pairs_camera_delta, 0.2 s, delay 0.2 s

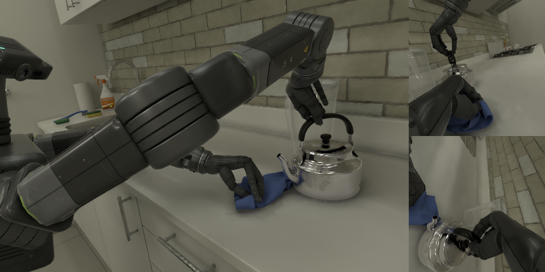R 251 -42 640, 54 78 31, -15 -28 95, 15, tips 16 31 124, 21 60 126, 5 61 125, -12 57 122, -27 57 109. L 115 138 630, 53 82 -23, -82 56 12, 0, tips 13 -39 124, 21 -50 125, 5 -51 127, -11 -44 120, -27 -49 109. Camera 353, -12 -95 -29

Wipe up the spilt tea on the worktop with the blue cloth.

R: position x=+0 y=+0 z=+0 rotation rx=-0.2 ry=+0.1 rz=+0.2 grip=-15 thumb thumb_x=+0 thumb_y=+20 thumb_z=-7 index index_x=+0 index_y=-11 index_z=-4 middle middle_x=+0 middle_y=-7 middle_z=-3 ring ring_x=+1 ring_y=-2 ring_z=+0 little little_x=+0 little_y=+0 little_z=+0 | L: position x=-17 y=-6 z=+38 rotation rx=-0.3 ry=-0.2 rz=+0.3 thumb thumb_x=+9 thumb_y=-45 thumb_z=-30 index index_x=-4 index_y=+29 index_z=-16 middle middle_x=+1 middle_y=+18 middle_z=-10 ring ring_x=+0 ring_y=+1 ring_z=-1 little little_x=-1 little_y=+0 little_z=+0
